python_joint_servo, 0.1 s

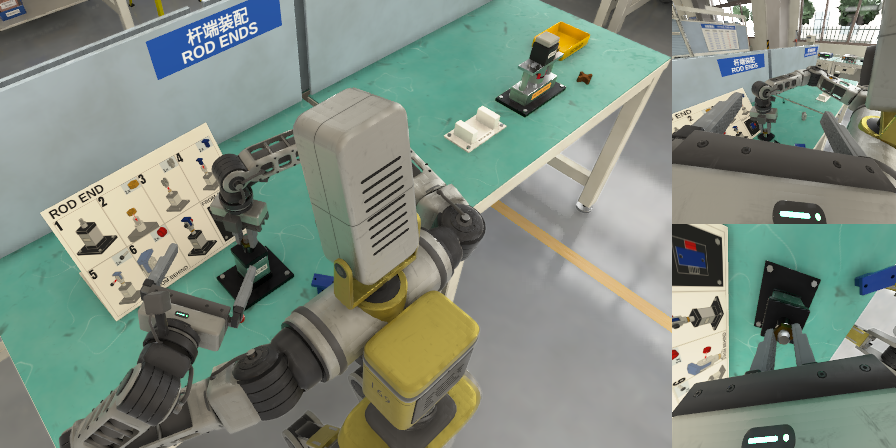R joints 103 9 -95 88 -77 88 139, 418 30 154, 0 0 -100, -87 -49 0, 23. L joints 54 59 47 143 -54 86 25, 185 204 457, 60 -80 -7, -79 -58 -20, 110. Torso joints 351. Base. Camera -299 364 1100, 50 -41 -76, -66 -75 -2
right.servo_j([1.793, 0.153, -1.652, 1.531, -1.348, 1.533, 2.426])
right.gripper.move(0.023)
left.servo_j([0.951, 1.023, 0.820, 2.499, -0.938, 1.507, 0.440])
left.gripper.move(0.110)
torso.move(0.351)
base.move(0.000, 0.000, 0.000)

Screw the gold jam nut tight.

right.servo_j([1.793, 0.154, -1.652, 1.530, -1.349, 1.534, 2.424])
right.gripper.move(0.035)
